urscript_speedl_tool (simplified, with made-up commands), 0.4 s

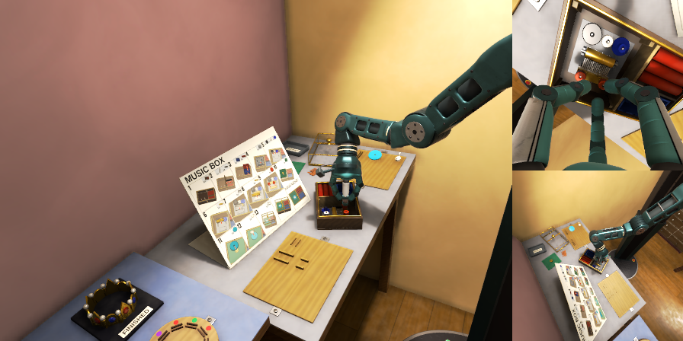R 224 667 966, -1 100 1, 23 -1 97, 22, tips 0 -19 152, 17 10 153, -16 9 153. Base. Camera 734, -5 48 87, 99 10 0

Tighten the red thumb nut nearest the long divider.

speedl(in_tool([0.001, 0.019, 0.008, 0.00, -0.01, -1.16]), a=5)
rq_move(217)
set_thumb([0.000, 0.000, 0.000])
set_index([0.000, 0.000, 0.000])
set_middle([0.000, 0.000, 0.000])
set_base([0.000, 0.000, 0.000])
